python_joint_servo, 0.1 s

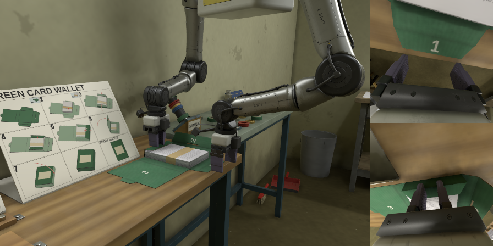R joints -12 13 -31 100 5 -82 98, 261 -139 43, 0 0 -100, -91 -41 0, 26. L joints -5 29 -65 103 7 -74 2, 146 113 21, 0 0 -100, -90 -43 0, 94. Torso joints 637. Base. Camera 737 812 363, -52 -82 -23, -85 53 1
right.servo_j([-0.211, 0.234, -0.533, 1.739, 0.093, -1.435, 1.711])
right.gripper.move(0.026)
left.servo_j([-0.096, 0.505, -1.137, 1.789, 0.120, -1.289, 0.037])
left.gripper.move(0.094)
torso.move(0.637)
base.move(0.000, 0.000, 0.000)

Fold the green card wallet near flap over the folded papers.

right.servo_j([-0.211, 0.235, -0.532, 1.726, 0.091, -1.422, 1.711])
left.servo_j([-0.095, 0.500, -1.137, 1.772, 0.119, -1.277, 0.035])
